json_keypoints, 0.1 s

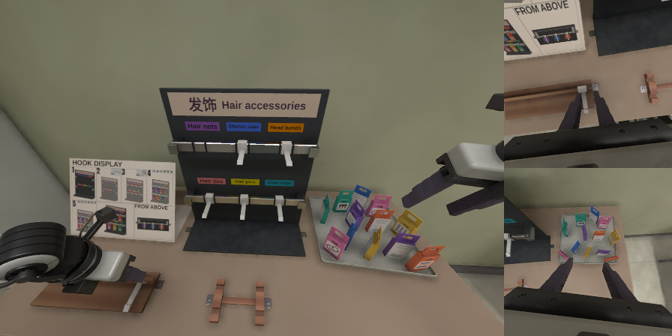R 434 -372 321, 40 -9 -91, -23 -97 0, 73. L 361 323 108, 29 0 -96, -1 -100 0, 29. Base. Head 2 33. Camera 159 4 585, 84 3 -55, 4 -100 0
{"right": {"points": [386.0, -360.9, 430.5, 444.1, -327.2, 320.9, 423.0, -417.4, 321.0]}, "left": {"points": [325.6, 323.2, 222.8, 360.2, 298.1, 108.0, 360.9, 347.2, 108.0]}, "base": [0.0, 0.0, 0.000], "head": [0.038, 0.577]}

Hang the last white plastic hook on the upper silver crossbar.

{"right": {"points": [386.1, -360.9, 430.4, 444.3, -327.4, 320.7, 423.0, -417.5, 320.9]}, "left": {"points": [319.3, 337.1, 205.4, 355.0, 311.9, 91.0, 355.8, 361.0, 91.0]}}
